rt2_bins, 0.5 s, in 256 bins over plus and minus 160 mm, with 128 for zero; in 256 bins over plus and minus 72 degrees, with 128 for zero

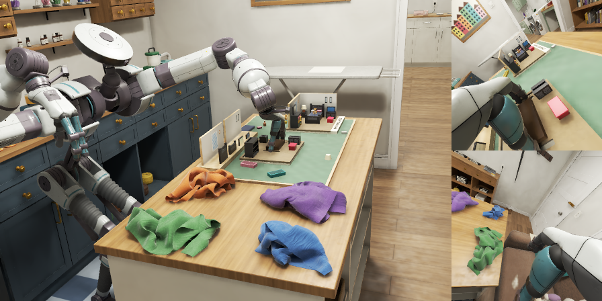R 523 -605 300, 1 1 -100, 93 -36 1, 119, tips 21 -14 152, 30 130 154, 6 130 155. L 800 252 46, -7 1 -100, 6 -100 -2, 116, tips 22 13 152, 34 -124 154, 9 -124 154. Base. Camera 1431 -1428 670, -43 83 -34, 90 44 -7

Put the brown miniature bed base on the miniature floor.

0 128 128 128 128 128 128 0 128 128 128 128 128 128 128 128 128 128 128 137 128 128 128 15 128 126 128 128 128 128 128 128 128 128 128 128
